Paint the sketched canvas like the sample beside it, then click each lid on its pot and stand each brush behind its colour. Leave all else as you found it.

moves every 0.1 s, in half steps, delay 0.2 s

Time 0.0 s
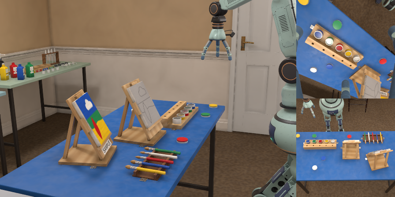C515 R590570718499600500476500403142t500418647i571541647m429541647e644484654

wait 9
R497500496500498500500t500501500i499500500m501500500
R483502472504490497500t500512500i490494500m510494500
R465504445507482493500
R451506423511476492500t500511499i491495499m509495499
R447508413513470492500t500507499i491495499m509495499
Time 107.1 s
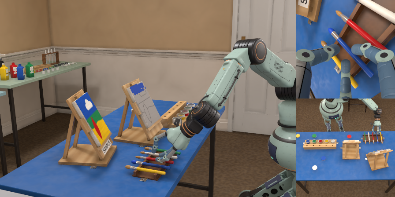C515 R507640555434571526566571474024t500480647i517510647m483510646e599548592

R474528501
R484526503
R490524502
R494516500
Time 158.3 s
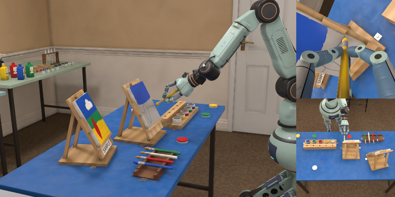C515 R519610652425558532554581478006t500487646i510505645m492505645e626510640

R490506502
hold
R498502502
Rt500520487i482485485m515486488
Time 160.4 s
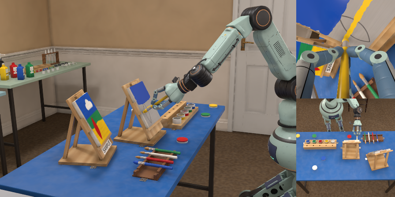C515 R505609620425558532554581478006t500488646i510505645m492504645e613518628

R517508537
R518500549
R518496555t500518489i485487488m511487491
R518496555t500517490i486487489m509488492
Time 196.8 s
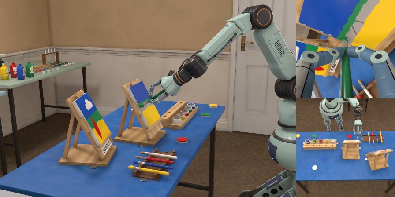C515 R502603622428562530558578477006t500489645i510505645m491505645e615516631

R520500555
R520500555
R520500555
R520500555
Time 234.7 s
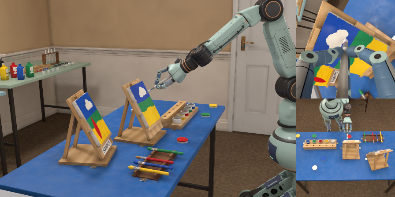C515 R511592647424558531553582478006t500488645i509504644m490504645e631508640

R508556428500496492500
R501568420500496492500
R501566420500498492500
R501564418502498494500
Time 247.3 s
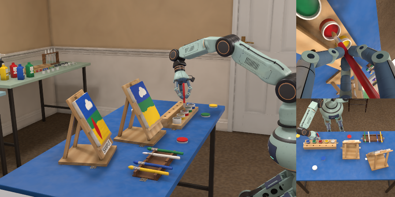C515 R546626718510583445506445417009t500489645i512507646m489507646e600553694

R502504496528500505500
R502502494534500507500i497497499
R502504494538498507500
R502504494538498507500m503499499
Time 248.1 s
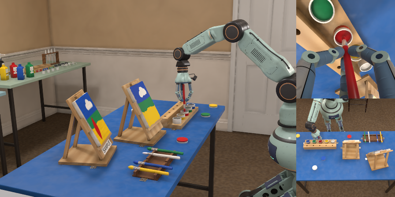C515 R546629717503599484509484402009t500489645i512507646m489506645e605533678

R500510498504500500500
hold
hold
hold
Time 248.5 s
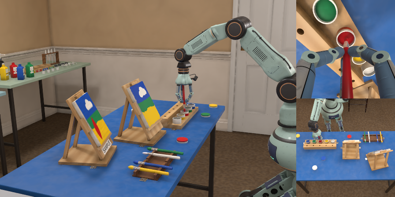C515 R546630717501600492509492401009t500489645i511507645m489506645e607530674

R500504502500500500500t500506497i491496496m509495495
Rt500513492i482491489m519490488
Rt500519488i474486481m526486481
R500500500m526486481
R500478500
R500452496502498500500
R505438472510494498500
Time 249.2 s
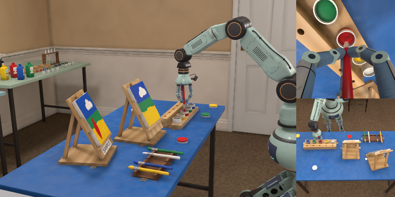C515 R546630717501600492509492401006t500491644i510506645m490505645e607530674

R506442444516488495500
R503444426524482495500
R499448426528480497500
R494454432528480501500
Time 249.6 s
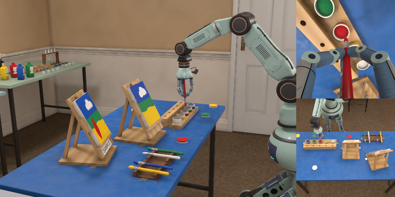C515 R547617710503600501516501401006t500491644i510506645m490505645e613521663

R490460438528480503500
R486464446528478505500
R482468449526478507500
R480472453526478509500
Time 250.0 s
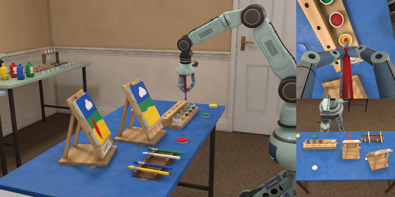C515 R546609697502598520528519406006t500491644i510506645m490505645e619515653

R478476457526478511500
R476480457524476513500
R474484455522476513500i475488482m526488481
R472488453520474513500
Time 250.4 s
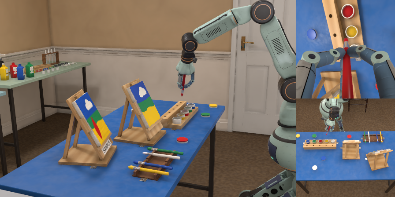C515 R541602687488590541542542420006t500491644i510506645m490505645e627510645

R472492449521472515500
R472494445517472515500
R470496439515470516500
R468498431513468516500
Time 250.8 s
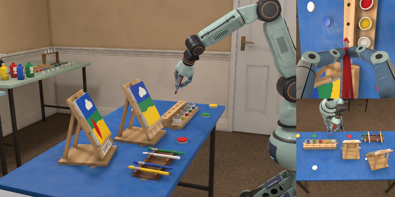C515 R536599678473582550550557435005t500491644i510506645m490506645e630509643

R469498425508468514500
R469496417504468514500
R469496411502468514500
R469494405502466514500
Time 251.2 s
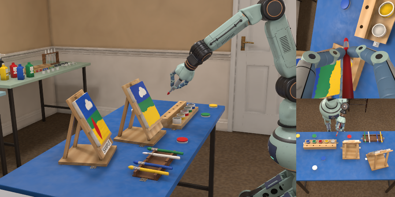C515 R528598663453573549556568453005t500491644i510506645m490506645e632508641

R471492403500468512500
R473492407498470512500
R471494415498472510500i474489482
R466504443498480508500
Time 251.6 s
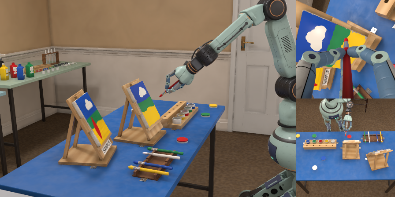C515 R521596643435567537559575468005t500491644i510506645m490506645e632508639

R457514473498488506500
R454522500
R456524514498498500500
R465518515m527488480
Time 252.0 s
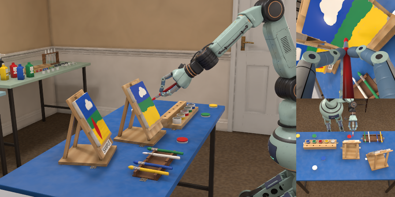C515 R513597629427563526558578476005t500491644i510506645m490506645e628510636

R476512511
R490506506
hold
hold
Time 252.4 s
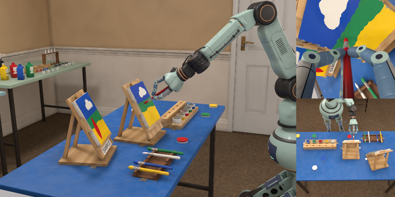C515 R506601632426563525558578476005t500491644i510506645m490506645e621513636

hold
hold
R498500500
hold
hold
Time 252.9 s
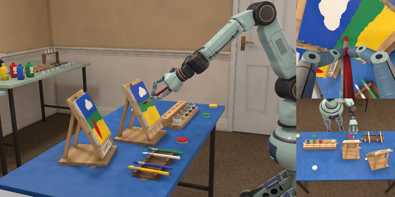C515 R505601632426563525558578476005t500491644i510506645m490506645e621513636

R502512492
R503522482
R503528476
R505528476
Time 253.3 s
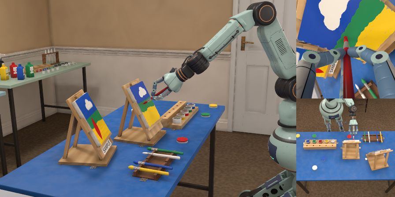C515 R506603631426563525558578476005t500491644i510506645m490506645e619514635

R507532480t500516490m528488480
R511534484
R514536488
R514534490
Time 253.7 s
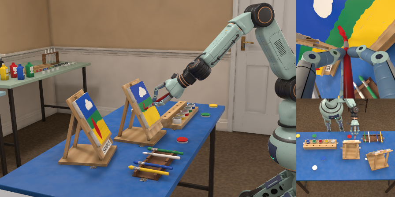C515 R507608627426563526558578476005t500491644i510506645m490506645e617515633

R514534494
R516534497
R516534499
R514530502
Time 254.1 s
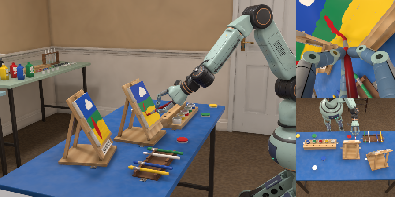C515 R510615624426562525558578476005t500492644i510506645m490506645e615517631

R508518506
R502502510m528488479
R497488516
R491474522
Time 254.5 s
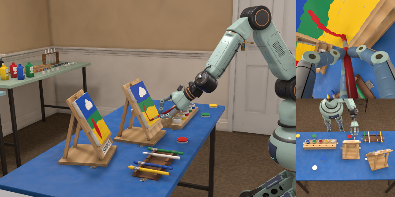C515 R513621624426562525558578476005t500492644i510506645m490506645e614517631

R489468526t499514491i473489481
R489468526
R487468522
R485466517
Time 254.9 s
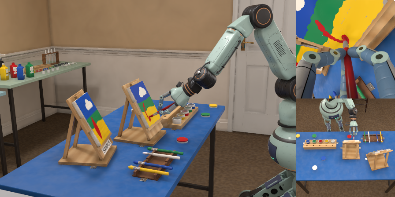C515 R512616628426563525558578476005t500492644i510507645m490507645e616516633

R482464511
R482466509
R480466505
R482468503
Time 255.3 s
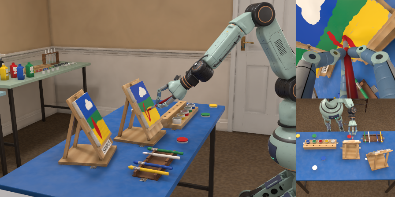C515 R509609632426563525558578476005t500492644i510507645m490507645e619514635

R486478498
R492492496t499514492m529488478
R500508490
R505522484
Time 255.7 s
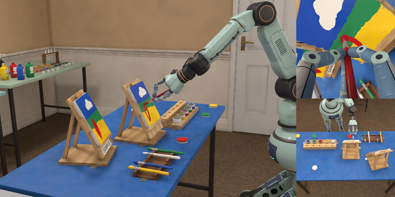C515 R506603632426563525558578476005t500492644i510507645m490507645e620513636

R507530482
R507532480
R509532484
R512534488
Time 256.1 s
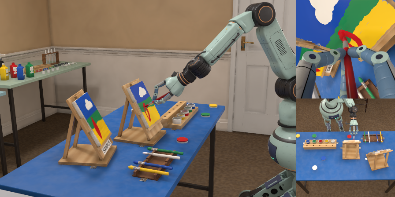C515 R507606629426563525558578476005t500492644i510507645m490507645e619514634

R514536492
R514536492
R514532494
R510526498
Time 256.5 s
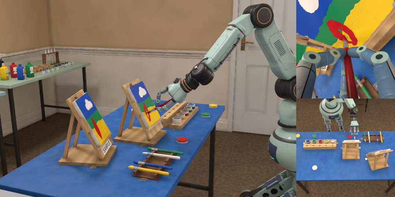C515 R510614626426563525558578476005t500492644i510507645m490507645e616516632

R502504506
R492482514
R487468518
R485466519t499513492
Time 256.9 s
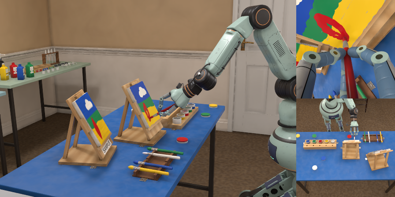C515 R512618626426563525558578476005t500492644i510507645m490507645e615517632

R485466517
R486468514
R486470510
R488476506
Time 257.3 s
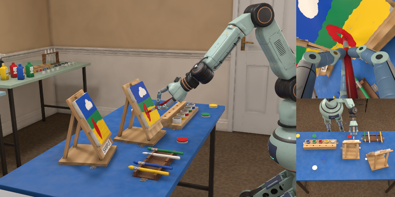C515 R509611629426563525558578476005t500492644i510507645m490507645e618515634

R496496498
R504516490
R508530486
R510530486
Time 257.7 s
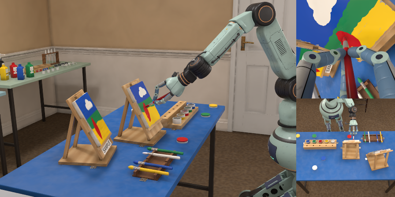C515 R508606631426563525558578476005t500492644i510507645m490507645e619514635

R506520492m529488477
Rt499512493
R500504500
hold
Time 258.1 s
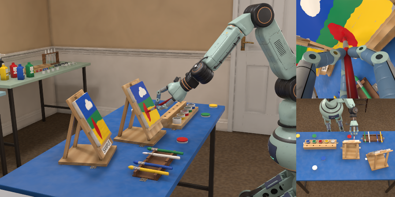C515 R509612628426562525558578476005t500492644i510507645m490507645e617515633

R502500500
R520494491
R537490481
R539494467502498500500
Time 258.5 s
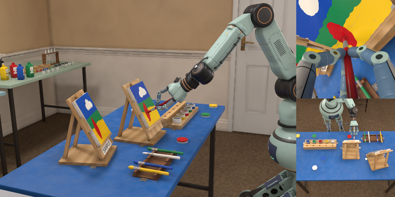C515 R510612628426563525558578476006t500492644i510507645m490507645e617515633

R528504453502498498500
R510526432502496496500
R493544412504496498500
R485552402506496498500
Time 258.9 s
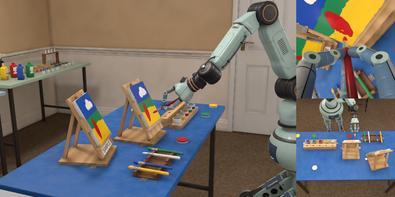C515 R517611621426563525559578478006t500492644i510507645m490507645e621513632

R481552403504496500500
R479550403504496504500
R479548403
R477546401502498506500
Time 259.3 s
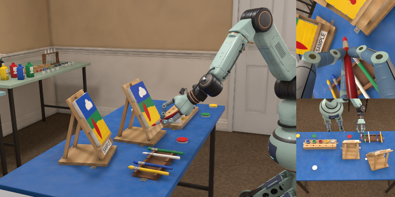C515 R514621601427563525560578482006t500492644i510507645m490507645e611521621

R475544401502500510500
R475540407500502512500
R475538417498502510500
R478536443498502508500
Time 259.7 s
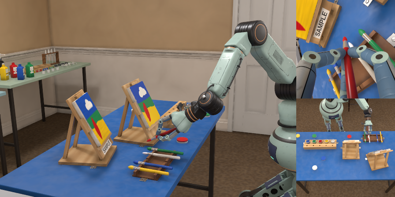C515 R509631580424559527557581484006t500492644i510507645m490507645e602534606

R483536469498500506500
R488536488
R492534500
R494522502t499511493i472489480m530488476
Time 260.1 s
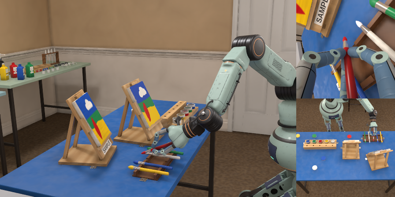C515 R504640567421555527552584483006t500492644i510507645m490507645e597548595

hold
hold
hold
R506476502
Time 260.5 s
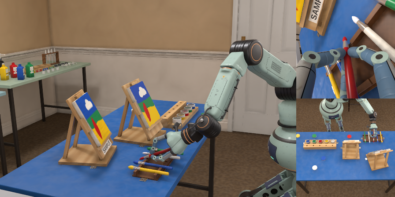C515 R503644567421554527552584483006t500492644i510507645m490507645e596550595

R514452508502502498500
R521450535504504492500
R526462567508506486500
R529472589509506482500t499511494
